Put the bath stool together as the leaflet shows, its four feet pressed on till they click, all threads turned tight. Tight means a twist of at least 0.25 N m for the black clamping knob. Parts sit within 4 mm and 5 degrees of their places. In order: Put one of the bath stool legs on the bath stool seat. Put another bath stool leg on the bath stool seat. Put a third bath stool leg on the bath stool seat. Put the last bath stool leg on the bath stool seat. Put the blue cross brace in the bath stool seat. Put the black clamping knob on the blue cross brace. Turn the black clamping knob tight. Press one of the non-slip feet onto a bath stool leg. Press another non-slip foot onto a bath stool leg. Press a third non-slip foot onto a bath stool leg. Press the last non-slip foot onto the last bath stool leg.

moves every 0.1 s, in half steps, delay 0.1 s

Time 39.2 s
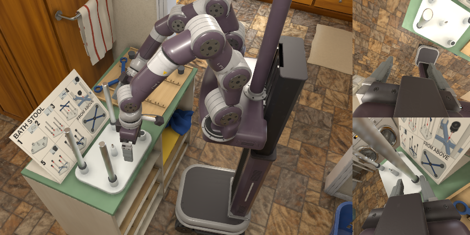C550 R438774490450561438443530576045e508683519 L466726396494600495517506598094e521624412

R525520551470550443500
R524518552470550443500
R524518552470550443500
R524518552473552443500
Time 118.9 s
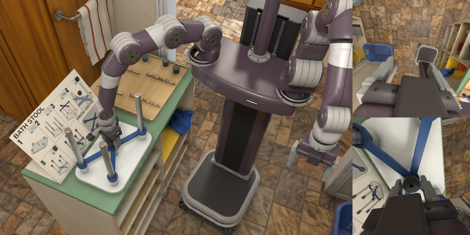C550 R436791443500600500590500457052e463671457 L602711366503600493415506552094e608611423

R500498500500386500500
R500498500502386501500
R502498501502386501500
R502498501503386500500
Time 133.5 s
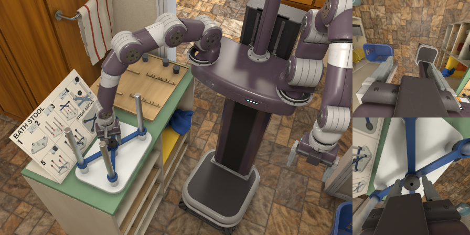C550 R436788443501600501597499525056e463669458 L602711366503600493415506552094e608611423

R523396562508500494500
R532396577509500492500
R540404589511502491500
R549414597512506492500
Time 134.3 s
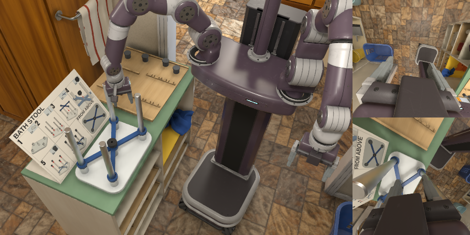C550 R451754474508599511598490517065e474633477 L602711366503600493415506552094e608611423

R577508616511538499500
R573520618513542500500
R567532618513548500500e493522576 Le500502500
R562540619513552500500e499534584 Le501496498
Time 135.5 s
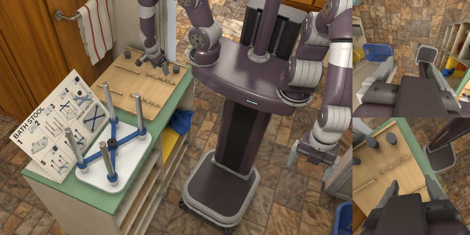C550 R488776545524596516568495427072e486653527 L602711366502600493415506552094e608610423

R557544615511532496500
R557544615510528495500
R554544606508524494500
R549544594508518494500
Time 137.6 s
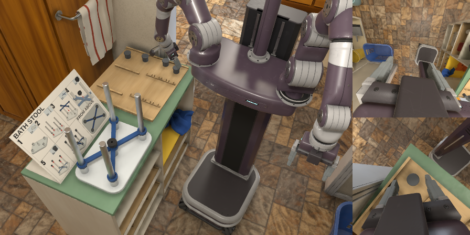C550 R506796581534593515541499409072e498677551 L602711366503600493415506552094e608610423

R508528497
R507540495502500501500
R504546495
R503544497
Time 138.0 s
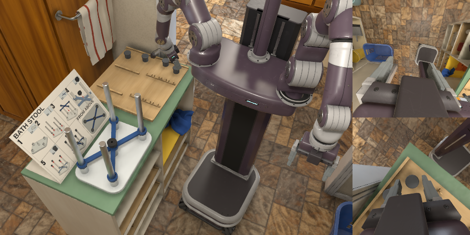C550 R507801581534593515541499409056e498682552 L603711366503600493415506552094e608610423

R501534498
R500518500
hold
hold
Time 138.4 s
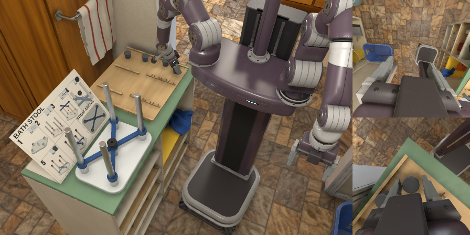C550 R507809581534593515541500409056e499689552 L602711366503600493415506552094e608610423

R500498497500500500460
R500498497500500500460
R501498498500500500460
R501498498500500500490
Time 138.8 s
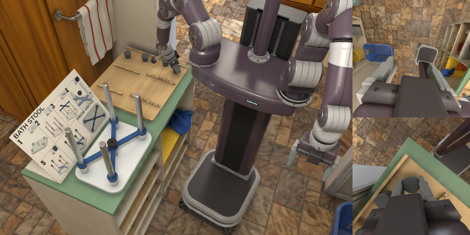C550 R507808581534593515541500409041e498689552 L603711366503600493415506552094e608610423

R501498498500500500490
R501498498500500500490
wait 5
R500484497
R500468497
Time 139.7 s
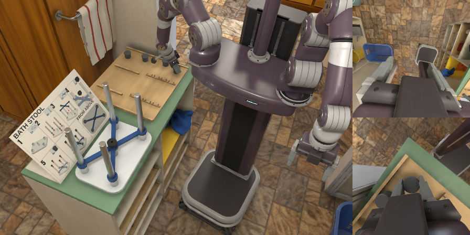C550 R507808581534593515541500409041e499689552 L602711366503600493415506552094e608610423

R497444495500498500500
R493428484500494500500e492428491 Le500498500
R476418461500480500500
R460418437498468499500
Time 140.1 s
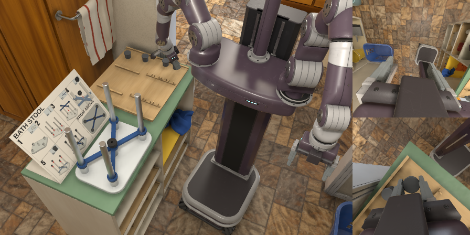C550 R506798580533593516543501410041e498679550 L602711366503600493415506552094e608610423

R450416420497460497500
R446418415496456499500
R443420412497454500500
R443422412497452500500
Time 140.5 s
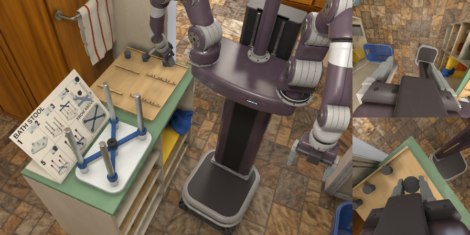C550 R496781565528593524565500424041e493661536 L602711366503600493415506552094e608610422

R443422409496450499500
R443424409494448500500e491424424 Le501500498
R442428411496448502500e494426427 Le500502500
R439430408497446500500e500432426 Le500504500
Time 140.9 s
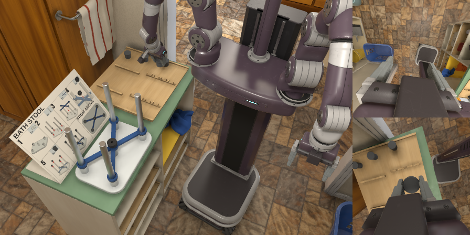C550 R484765547517593532588500452041e492645518 L602711366503600493415506552094e608610422

R439432406497444500500
R439434406496442499500
R438436403496440499500
R437438401497440500500
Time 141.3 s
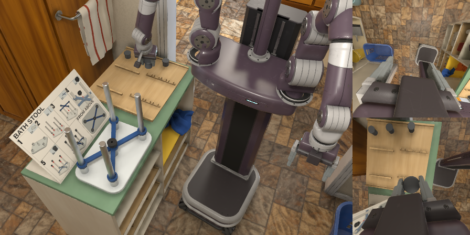C550 R471750528503594535600500490041e494631503 L602711366503600493415506552094e608611423

R434440399496440502500
R434444396496442502500
R432448395497442500500
R432452395497442500500
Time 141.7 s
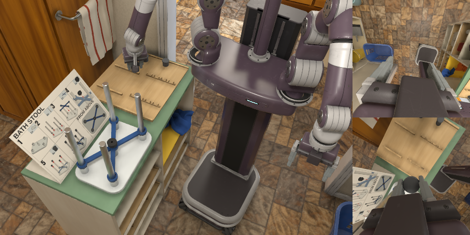C550 R458738508488594532595501532041e497622492 L602711366503600493415506552094e608611423

R433456393497444500500
R432458389497446500500
R431462386499446502500
R431466386499448502500
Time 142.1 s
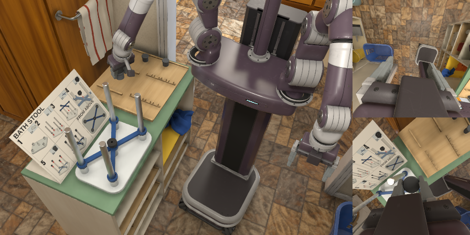C550 R444729486477594525575501566041e496618484 L602711366503600493415506552094e608611423

R431470386499448502500
R431474386499450502500
R433478385500450503500
R431482383499452504500
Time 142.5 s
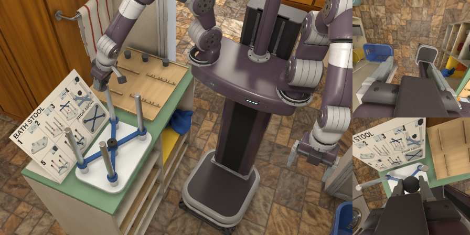C550 R429723463470594515547501588041e492620476 L602711366503600493415506552094e608611423

R431486383499452504500
R433488382500452503500
R436494384502454504500
R439498390500456506500
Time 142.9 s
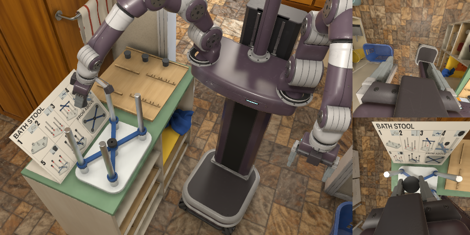C550 R415720439466594505515501599041e484627466 L602711365503600493415506552094e608611423

R451504416500466506500
R469508447499478504500
R487506476
hold
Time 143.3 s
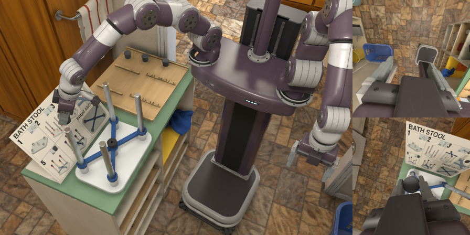C550 R405722421463593497491499600041e478637458 L602711365503600493415506552094e608610423

hold
hold
hold
hold
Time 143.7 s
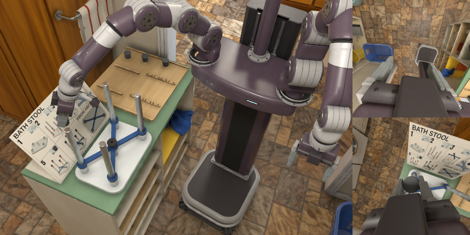C550 R404722420463593496490500600041e477638458 L602711366503600493415506552094e608610423

hold
hold
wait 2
R503498503
R505498504
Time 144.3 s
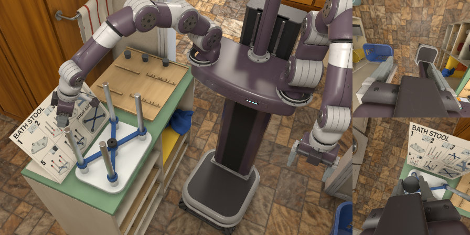C550 R404722420463593496490500600041e477638458 L602711366503600493415506552094e608610423

hold
hold
hold
R502508501
R502522501
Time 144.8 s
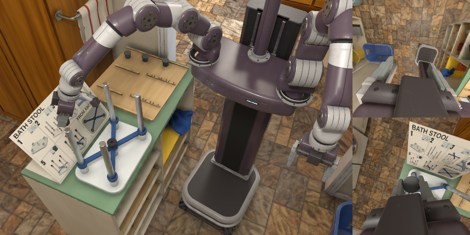C550 R404722421463593496490500600041e477637458 L602711366503600493415506552094e608610423

R502536501
R503540503
R503534503
R503526503
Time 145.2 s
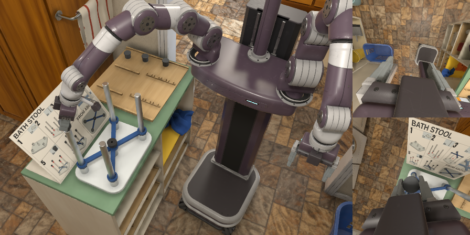C550 R404729421463593496490500600041e476640457 L602711366503600493415506552094e608610423

R502524501
R503530503
R503532503
R503528503
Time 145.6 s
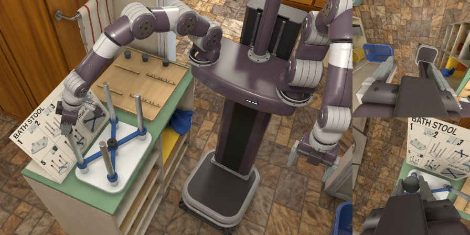C550 R404735420462593496490500599041e475644456 L602711365503600493415506552094e608610423

R503522503
R505526504
hold
hold
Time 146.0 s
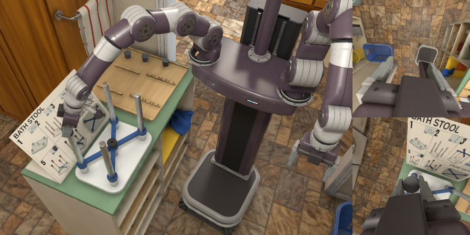C550 R404737420461592495490501599041e474646455 L603711366502600493415506552094e608610423

hold
R505512504
R505500504
R505494504
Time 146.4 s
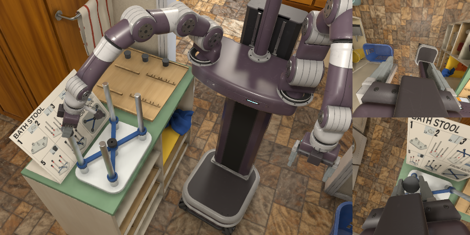C550 R404737420461592496490500599041e474646455 L603712366502600493415506552094e608611423

R505492504
hold
hold
R505492504501500498516
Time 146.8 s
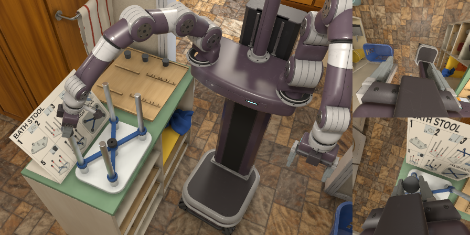C550 R404737420463593496490500599041e474645456 L602711365503600493415506552094e608611423

R505494504
hold
R502500501
hold
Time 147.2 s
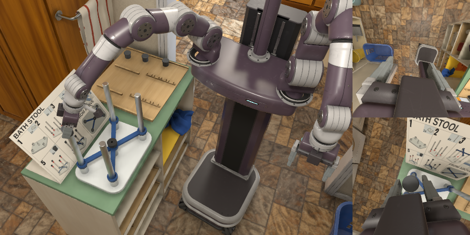C550 R405736421463593496490500599057e474645456 L603711366503600493415506552094e608610423

hold
hold
hold
R504484501
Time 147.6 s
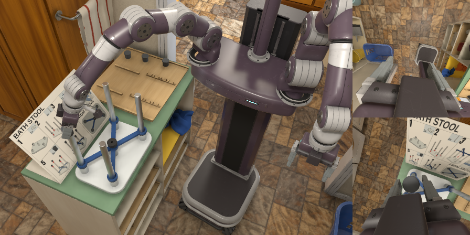C550 R404737421463593496490500599057e474645456 L602711365503600493415506552094e608610423

R509468505
R518454526499506502500
R530452552498512499500
R544462585497520497500
